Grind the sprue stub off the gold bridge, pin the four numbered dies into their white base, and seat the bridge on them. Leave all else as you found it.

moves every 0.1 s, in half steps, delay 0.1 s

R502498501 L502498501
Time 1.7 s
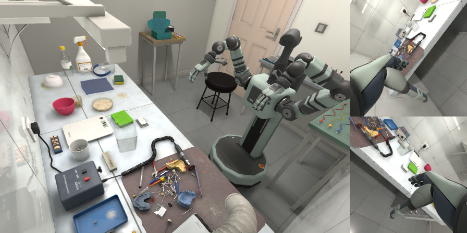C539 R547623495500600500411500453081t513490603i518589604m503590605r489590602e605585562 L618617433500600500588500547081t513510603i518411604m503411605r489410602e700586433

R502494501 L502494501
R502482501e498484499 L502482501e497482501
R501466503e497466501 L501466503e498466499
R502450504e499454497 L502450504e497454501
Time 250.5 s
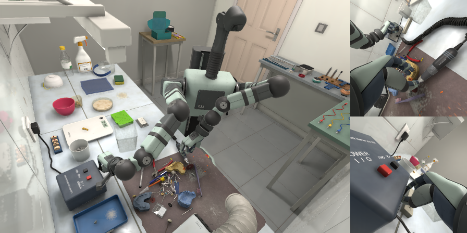C539 R441670367468593517441466573009t512525604i512555605m505538553r491536547e515609398 L534665392505599489590500544024t512479605i520442605m505442605r492466555e613581417

hold
Rt502509498i502488497
Rt501503499i501496499
Rt500499500i500501500
hold
Rt500499500
Rt500499500i500500499
Rt500496500i500502500
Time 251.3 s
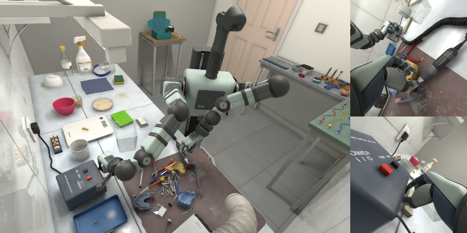C539 R441670367468593518441466573011t512524604i512558606m505538553r491536547e515610397 L534665392505599489590500544024t512479605i520442605m505442605r492466555e613581417

Rt500493500i500506500m500499503r500499502
Rt500492500i500507500m500500505r500499504
Ri500504499m500500506r500499504
Ri500501500m500500505r500499505
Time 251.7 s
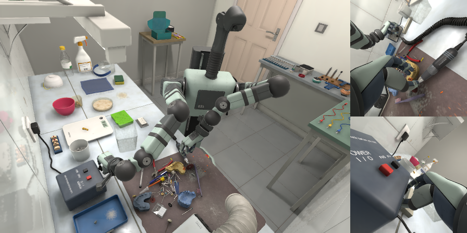C539 R441670367468593518441466573021t512517604i512564605m505537556r492535550e515610397 L534665392505599489590500544024t512479605i520442605m505442605r492466555e613581417

Rm500500504r500499504
Rm500499503r500499504
R503494502r500500502
R503490502498500499500
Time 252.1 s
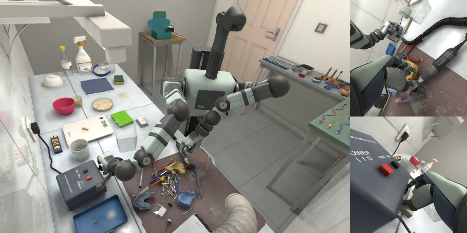C539 R441670367468593518441466573022t512515604i512564606m505537561r492533555e515610397 L534665392505599489590500544024t512479605i520442605m505442605r492466555e613581417

R502484504487500491500m500500501
R501482506476500481500
R499480509470500477500
R496486512469500474500
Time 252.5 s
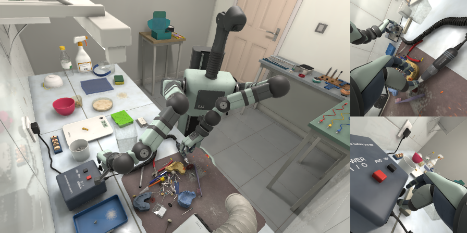C539 R442667367476597507438479576022t512515604i512564606m505536562r492534555e514602399 L534665392505599489590500544024t512479605i520442605m505442605r492466555e613581417

R495488511469500474500
R495490511469500474500
R494492513470500477500e455442537
R494492513470500477500e454448539
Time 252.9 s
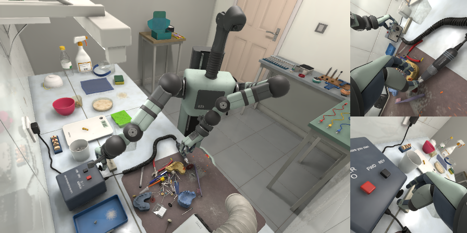C539 R441666368494599485437508577022t512515604i512564606m505536562r492534555e505586407 L533665392505599489590500544024t512479605i520442605m505442605r492466555e613581417

R494494513469500474500e447454541
R494498513469500474500e438460545
R494502513469500474500
R495504511470500477500
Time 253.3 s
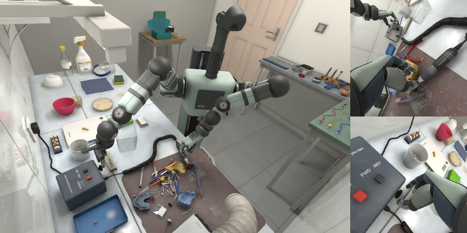C539 R440665370511593464441536573022t512515604i512564606m505536562r492534555e494575416 L534665392505599489590500544024t512479605i520442605m505442605r492466555e613581416

R493504510470500477500
R493504510470500477500
R495504511469500474500
R495506511471500475500
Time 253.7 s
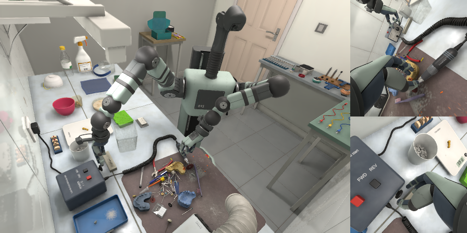C539 R439666371526579445449560562022t512515604i512564606m505536562r492534555e481571426 L534665392505599489590500544024t512479605i520442605m505442605r492466555e613581416

R497504508481500485500
hold
hold
R506504495
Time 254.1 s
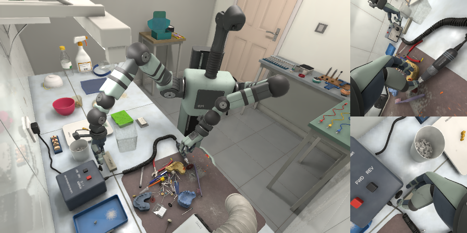C539 R439667371534570436456571555022t512515604i512564606m505536562r492534555e472570433 L533665392505599489590500544024t512479605i520442605m505442605r492466555e613581416

R507512490
R509516487
R509514487
R507508493
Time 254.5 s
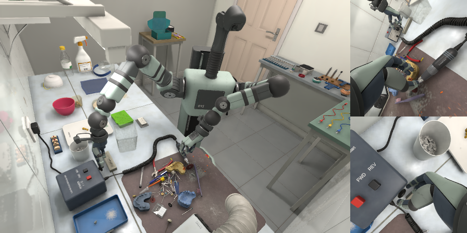C539 R440670369533570437456571555022t512515604i512564606m505536562r492534555e471572431 L533665392505599489590500544024t512479605i520442605m505442605r492466555e613581416

hold
hold
hold
Rt501501501i501497500
Rt501505501i501494500
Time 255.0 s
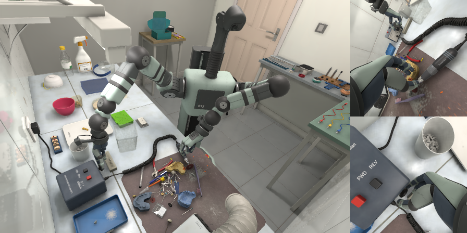C539 R441670368533570437456571555022t512515604i512564606m505536562r492534555e471573430 L533665392505599489590500544024t512479605i520442605m505442605r492466555e613581416

Ri500494500
Rt500505500i500494500
Rt500506500i500494500
Rt500506500i500494500
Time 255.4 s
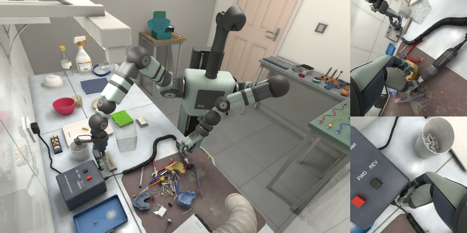C539 R441670368533570437456571555014t513520605i513557606m505536562r492534555e471573430 L534665392505599489590500544024t512479605i520442605m505442605r492466555e613581416

Rt500501499i500498499
Rt500505498i500494498
Rt501509497i502490497m500500498r500500498
Rt501511497i502488497m500500497
Rr500500497
Rt501511498m500500497
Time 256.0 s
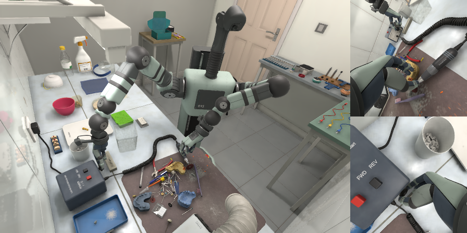C539 R441671368533570437456571555010t512523604i513554605m505537560r492534553e471573430 L534665392505599489590500544024t512479605i520442605m505442605r492466555e613581416

Rm500500497r500500498
Rt501511497i501488496r500500498
Rt502512497i502487496m500500497r500500498
Rr500500498
